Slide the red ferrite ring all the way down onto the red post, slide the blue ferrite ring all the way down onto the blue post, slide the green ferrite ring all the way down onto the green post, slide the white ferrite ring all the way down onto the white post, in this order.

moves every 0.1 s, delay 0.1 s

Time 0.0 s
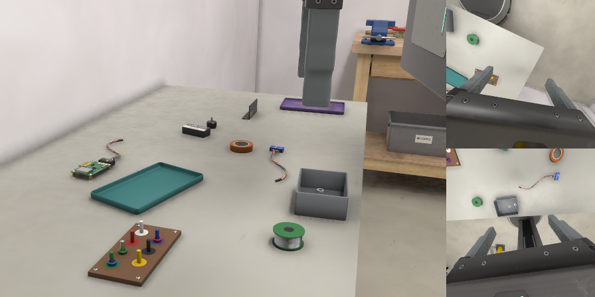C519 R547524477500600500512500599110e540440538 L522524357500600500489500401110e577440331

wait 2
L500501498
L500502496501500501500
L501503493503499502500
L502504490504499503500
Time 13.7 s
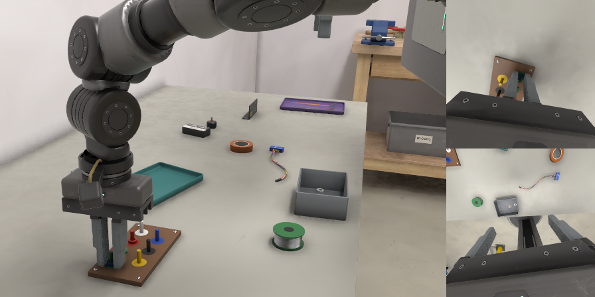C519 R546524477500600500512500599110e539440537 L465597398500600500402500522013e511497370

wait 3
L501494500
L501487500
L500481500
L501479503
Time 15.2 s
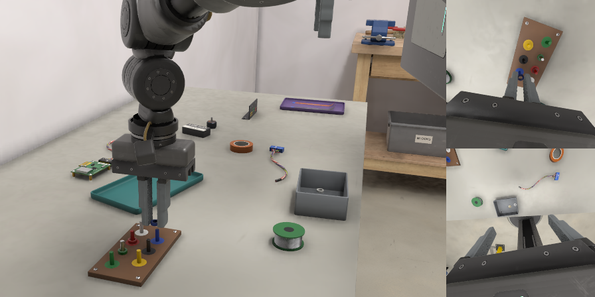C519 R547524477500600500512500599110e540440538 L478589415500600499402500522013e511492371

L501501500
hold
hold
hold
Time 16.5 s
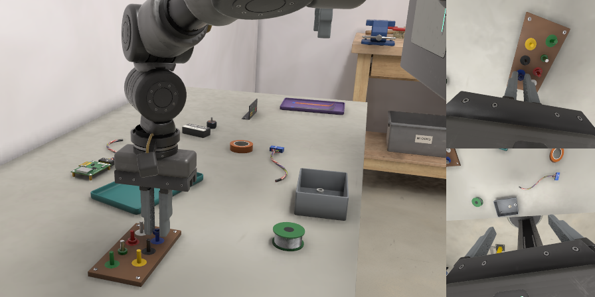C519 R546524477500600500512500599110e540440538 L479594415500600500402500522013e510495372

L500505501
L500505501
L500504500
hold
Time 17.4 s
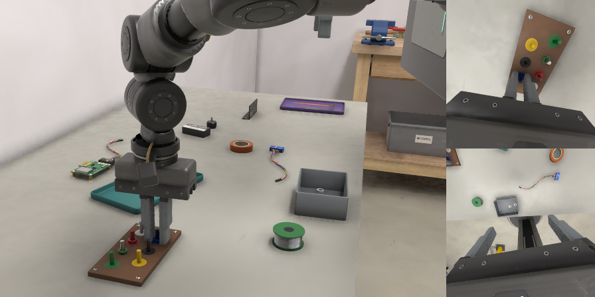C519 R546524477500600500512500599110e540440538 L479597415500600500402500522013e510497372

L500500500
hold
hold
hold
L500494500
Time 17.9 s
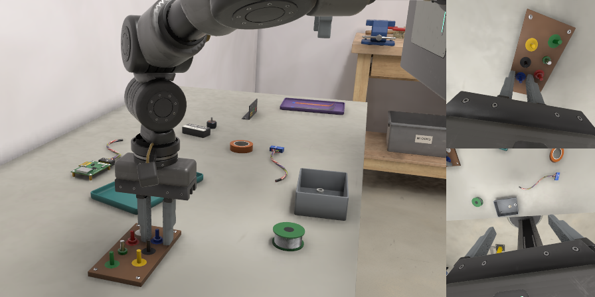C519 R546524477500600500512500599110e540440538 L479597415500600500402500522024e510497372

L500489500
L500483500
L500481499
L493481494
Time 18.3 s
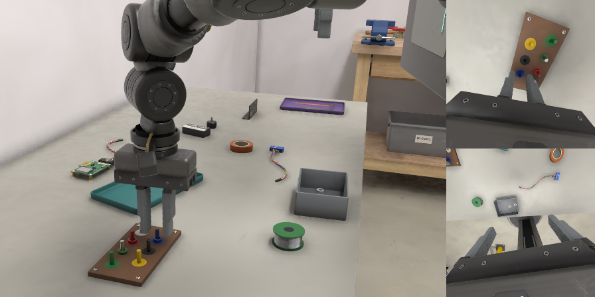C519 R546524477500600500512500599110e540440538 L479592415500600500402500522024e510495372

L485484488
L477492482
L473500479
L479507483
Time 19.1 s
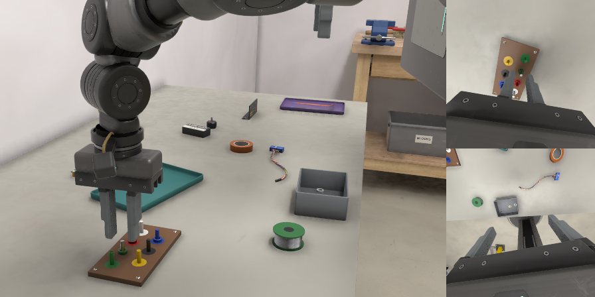C519 R546524477500600500512500599110e540440538 L467590406500600500402500522024e510494372

hold
L500506500
L500512500
L500515500
L500513500
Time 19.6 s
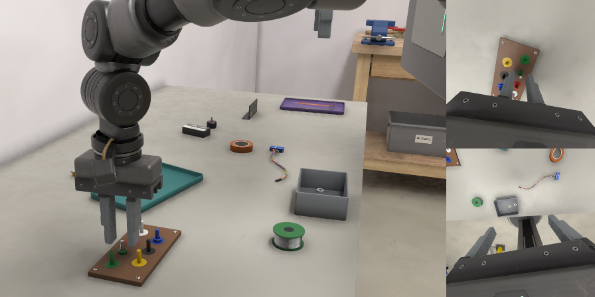C519 R546524477500600500512500599110e540440538 L467594406500600500402500522024e510496372

L500509500
L500505501
hold
hold
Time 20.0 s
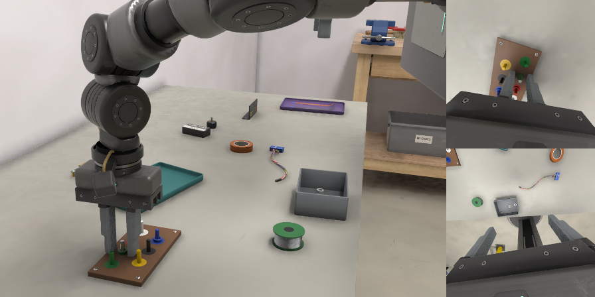C519 R546524477500600500512500599110e540440538 L467596406500600500402500522024e510498373

hold
L501500500500500500483
hold
hold
L500499500
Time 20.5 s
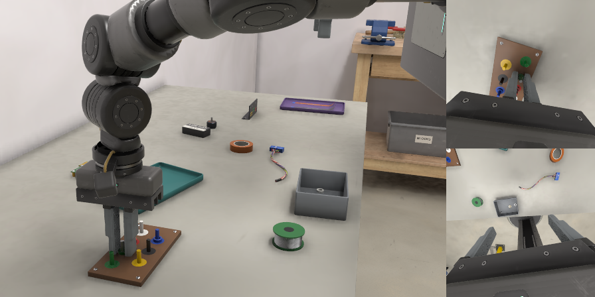C519 R546524477500600500512500599110e540440538 L467597406500600500402500522013e510498373

hold
hold
L500500500
Le499497501
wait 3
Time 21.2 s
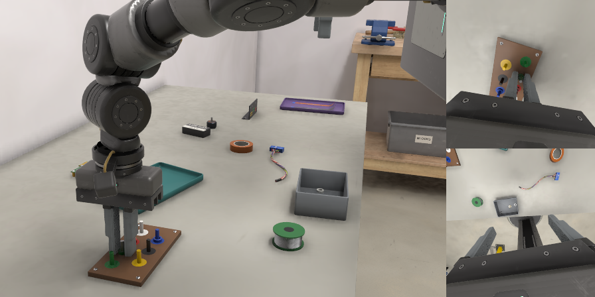C519 R546524477500600500512500599110e540440538 L467597406500600500402500522013e510498373

L500494500
L500488500
L500481500
L500479498
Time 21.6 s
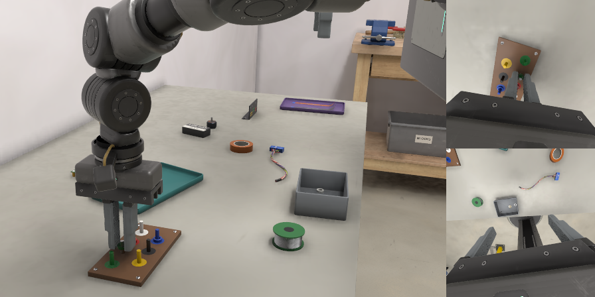C519 R546524477500600500512500599110e540440538 L467592406500600500402500522013e510495372

L497482489
L495489480
L495500479
L496509486
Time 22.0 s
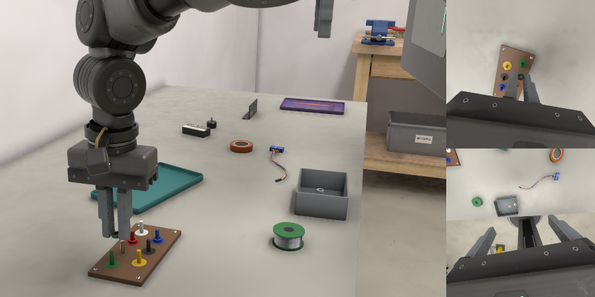C519 R547524477500600500512500599110e540440538 L466587401500600500402500522013e511492370

L498509493
L499504498
hold
hold
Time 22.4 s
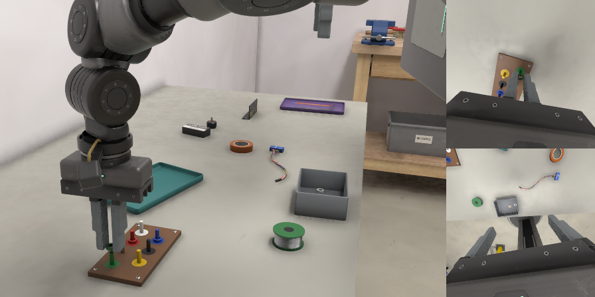C519 R546524477500600500512500599110e540440538 L465590399500600500402500522013e511494369

hold
L500501500
hold
L500503501
L500504501
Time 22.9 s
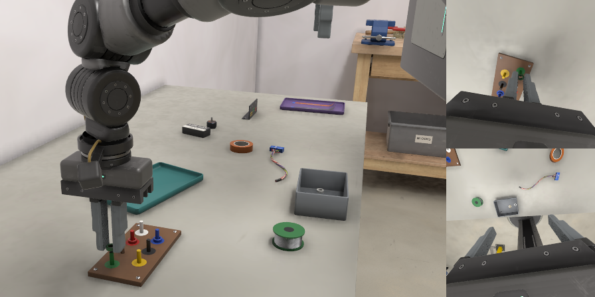C519 R546524477500600500512500599110e540440538 L465590399500600500402500522013e511494369

L500506500
L500505500
L500505500
L500505500
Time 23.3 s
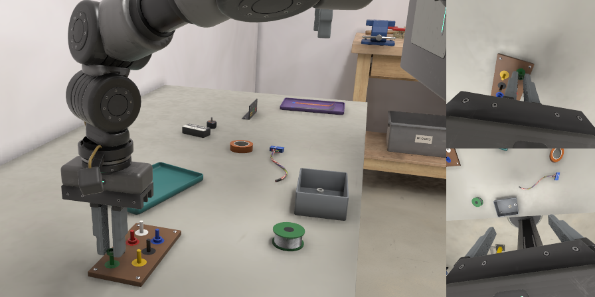C519 R546524477500600500512500599110e540440538 L465592399500600500402500522013e511495369

L500506500
L501506500
L501506500
L500506500
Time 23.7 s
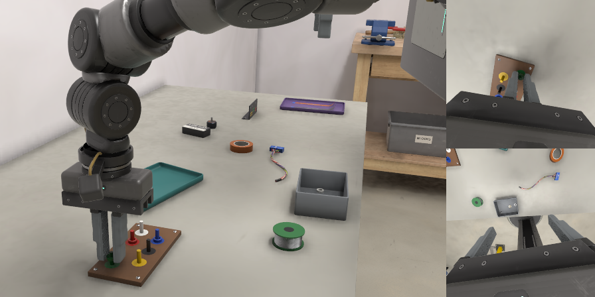C519 R546524477500600500512500599110e540440538 L465595399500600500402500522013e511497369

L500504500
L500502501
hold
hold
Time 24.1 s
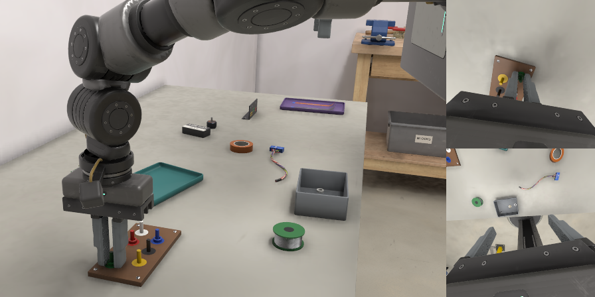C519 R546524477500600500512500599110e540440538 L465596399500600500402500522013e511498370

hold
L500500500500500500511
hold
hold
hold
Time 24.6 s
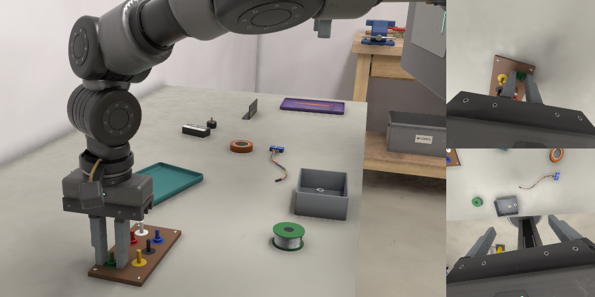C519 R546524477500600500512500599110e540440538 L465597399500600500402500522024e511498370

hold
hold
R499500510500503500500e505494510 L501494500
R496500521500507500500e509490521 L501489500
R494500535500512500500e510494535 L500483500
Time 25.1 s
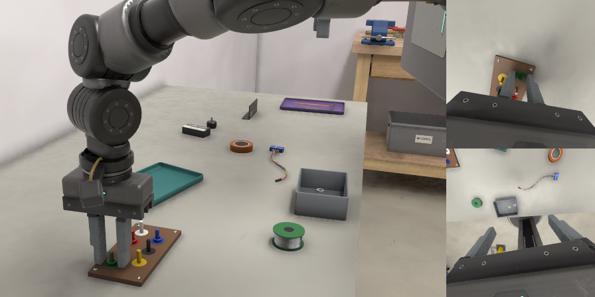C519 R546524479500600500514500599110e541439539 L465595399500600500402500522024e511498370

R492499544500515500500e509501544 L501479502
R490500551500517500500e510505550 L505473504
R489500553500519500500 L510468509
R490500553500519500500 L523470518e505477493
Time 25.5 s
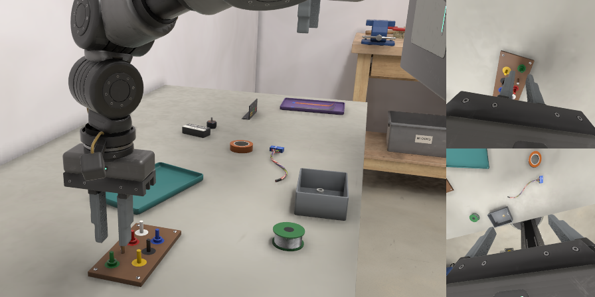C519 R542524499500600500538500593110e546440560 L467585400499600500402500522024e512490367

R490500554501519500500e525500548 L535476527e504480494
R490499555501519500500e530499546 L543484534
R490499554500519500500e533498542 L546491536
R490500551500518500500e530500537 L547497537
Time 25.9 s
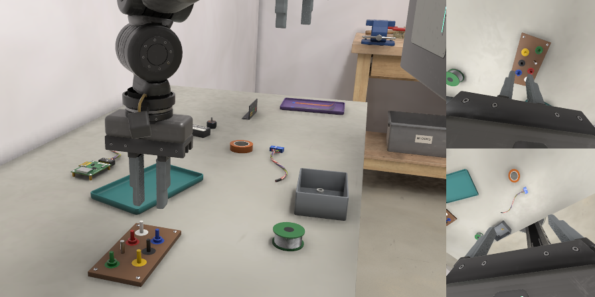C519 R538524521500600500561500580110e557440579 L482577412499600499402499522024e513484366

R490500546500516500500e526502530 L546500537
R492500536501513500500e521500521 L546502537
R495499525501509500500e517496511 L546501537e492492526
R498499513e510495504 L547500537e491490532
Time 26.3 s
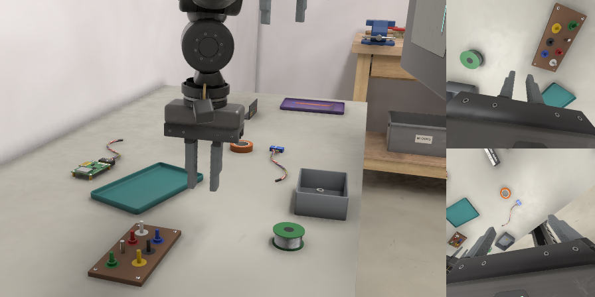C519 R535524535501600499573500568110e565441588 L498577425499600499402499522024e512484370

L547500536e491493536
L547501537e491498540
L546501537
L546500537
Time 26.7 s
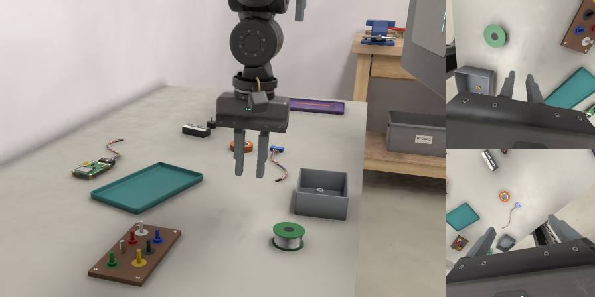C519 R535524537500600500575500566110e567440589 L519578441499600499402499522024e508481388

L546500537
L546501537
R500500500 L546502537
L544506535
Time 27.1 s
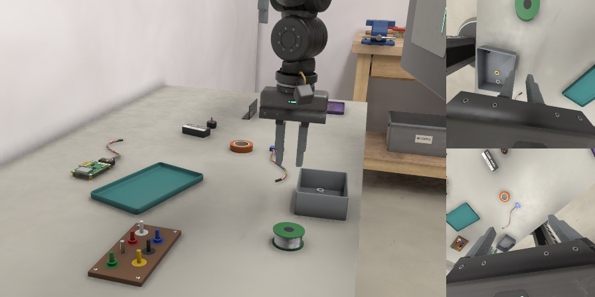C519 R535523537500600500575500566110e567440589 L537578455499600499402499522024e507483411

L542511533
L531515525
L520517515
L509514506
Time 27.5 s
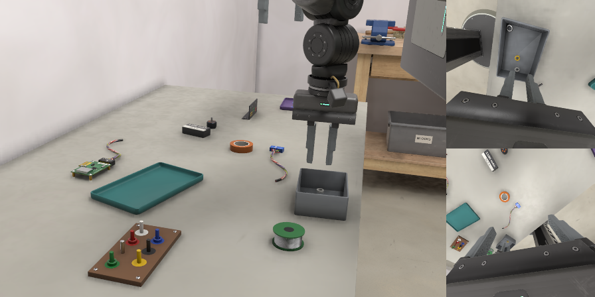C519 R535524537500600500575500566110e567440589 L549582465500600499402500522024e509487427

L503509502
L500504500
hold
hold
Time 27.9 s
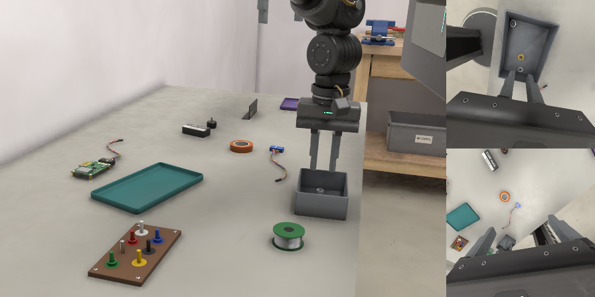C519 R535524537500600500575500566110e567440589 L551586466500600500402500522024e510491431

hold
hold
L499506499
L499512499
L499517499e499513500
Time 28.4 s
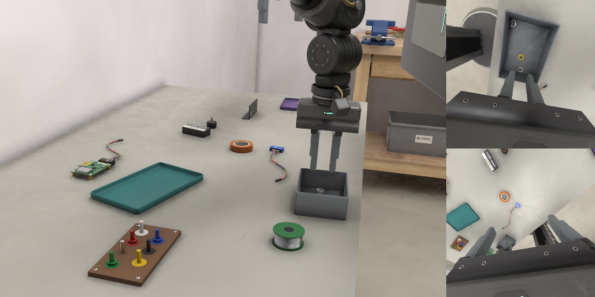C519 R535524537500600500575500566110e567440589 L551586466500600500402500522024e510492431

L499520500e500515502
L500520500
L501517500
L500511500
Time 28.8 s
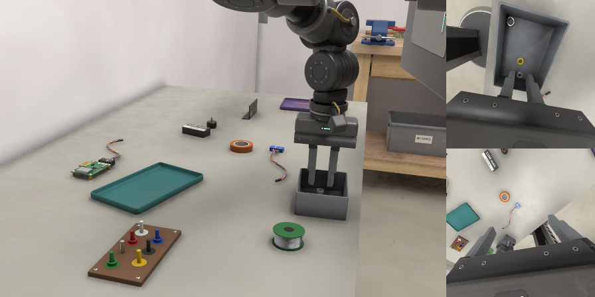C519 R535524537500600500575500566110e567440589 L550595466500600499402500522024e510499431

L500507500
hold
hold
hold
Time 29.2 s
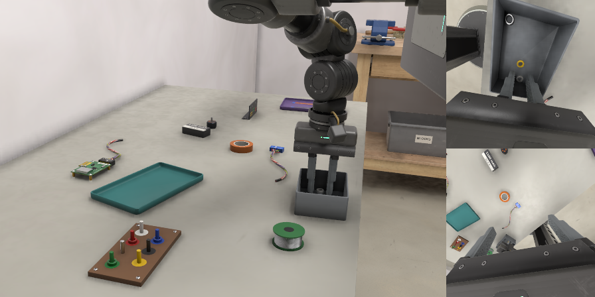C519 R535524537500600500575500566110e567440589 L551597466500600500402500522024e510501431

L500500500500500500483
hold
hold
hold
hold
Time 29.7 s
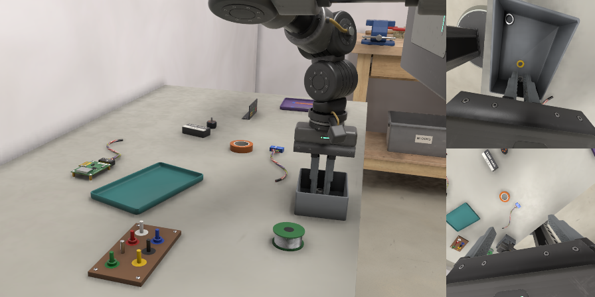C519 R535524537500600500575500566110e567440589 L551597466500600500402500522012e510501431

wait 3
L500495500
L500489500
L500483500
L500479500
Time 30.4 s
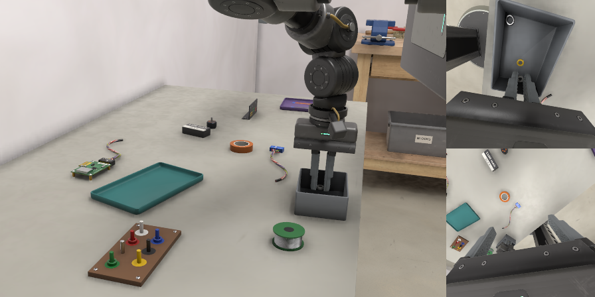C519 R535524537500600500575500566110e567440589 L550594466500600500402500522012e510498431

L500475500
L499473499
L491472494
L480474488
